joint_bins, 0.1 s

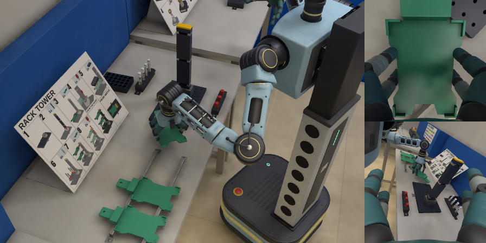R joints 10 14 13 137 -68 96 -147, 299 -91 337, -12 99 -9, 89 15 43, 112, tips 19 -66 131, 19 66 131, -19 66 131, -19 -66 131. L joints -44 37 49 130 64 -95 60, 277 445 59, 19 -10 -98, -44 -90 1, 72, tips 19 44 131, 19 -44 131, -19 -42 131, -19 41 131. Torso joints 620. Base. Camera -487 1135 1117, 50 -51 -70, -70 -71 0

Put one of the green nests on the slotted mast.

128 128 128 128 128 128 128 255 128 128 128 128 128 128 128 128 128 128 128 128 133 136 121 125 132 128 121 130 128 128 128 128 128 128 128 128 128 128 128 128 128 128 128 128
